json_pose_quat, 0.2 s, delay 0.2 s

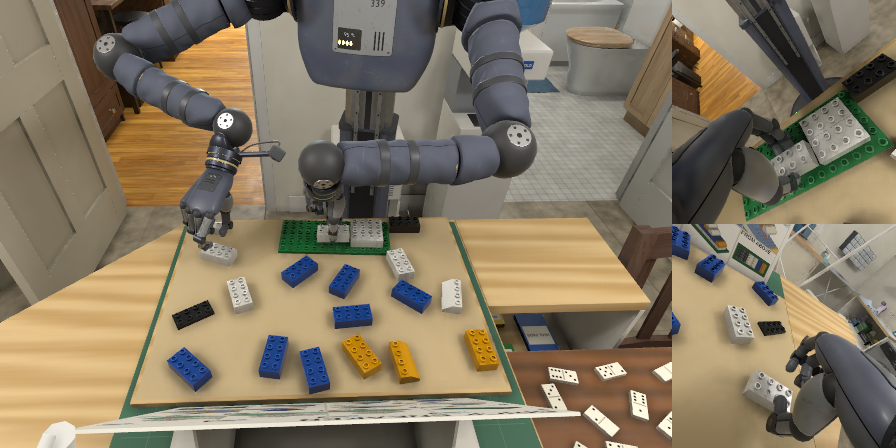R 478 -212 49, 20 -2 -98, 97 -13 20, 19, tips 17 23 106, 17 71 108, 6 43 75, -10 40 66, -21 39 60. L 388 -2 49, 10 4 -99, 98 19 10, 25, tips 15 -26 124, 25 -66 125, 8 -66 125, -10 -42 56, -22 -42 51. Base. Camera 1032 123 618, -75 -14 -65, -20 98 2
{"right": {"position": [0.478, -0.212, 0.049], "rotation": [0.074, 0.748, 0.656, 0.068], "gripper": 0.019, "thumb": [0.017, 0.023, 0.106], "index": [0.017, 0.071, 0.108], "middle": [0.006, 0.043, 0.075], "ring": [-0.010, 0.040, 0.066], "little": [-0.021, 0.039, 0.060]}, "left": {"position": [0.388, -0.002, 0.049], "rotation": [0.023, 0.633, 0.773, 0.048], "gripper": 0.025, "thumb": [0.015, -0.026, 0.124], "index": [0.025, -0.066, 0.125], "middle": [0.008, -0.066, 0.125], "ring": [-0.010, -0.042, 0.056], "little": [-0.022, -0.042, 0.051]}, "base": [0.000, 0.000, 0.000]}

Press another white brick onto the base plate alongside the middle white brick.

{"right": {"position": [0.479, -0.212, 0.027], "thumb": [0.017, 0.024, 0.106], "ring": [-0.011, 0.040, 0.066], "little": [-0.021, 0.040, 0.060]}, "left": {"position": [0.392, 0.003, 0.040], "rotation": [0.008, 0.634, 0.773, 0.012], "gripper": 0.011, "thumb": [0.021, -0.064, 0.108], "index": [0.022, -0.048, 0.118], "middle": [0.005, -0.047, 0.116], "ring": [-0.011, -0.043, 0.056], "little": [-0.021, -0.041, 0.052]}}
